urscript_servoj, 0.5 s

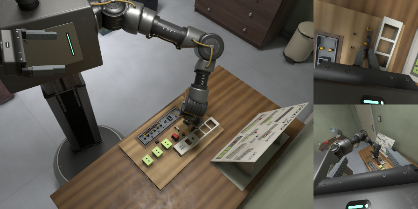R joints 103 32 -48 143 -50 -1 -37, 310 23 692, 7 95 -29, 99 -10 -8, 110. L joints 72 54 -122 94 -64 -25 61, 366 523 68, -11 36 -93, 96 29 0, 14. Torso joints 886. Camera 862 21 1157, -51 29 -81, 45 89 3
servoj([1.7914, 0.5598, -0.8344, 2.4947, -0.8715, -0.0148, -0.6527]) # right
rq_move(0) # right
servoj([1.2613, 0.9388, -2.1298, 1.6418, -1.1165, -0.4368, 1.0689]) # left
rq_move(222) # left
set_torso([0.886])

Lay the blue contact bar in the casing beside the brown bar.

servoj([1.7917, 0.5599, -0.8341, 2.4935, -0.8716, -0.0140, -0.6530]) # right
servoj([1.2504, 0.9402, -2.1304, 1.6135, -1.0933, -0.4344, 1.0393]) # left
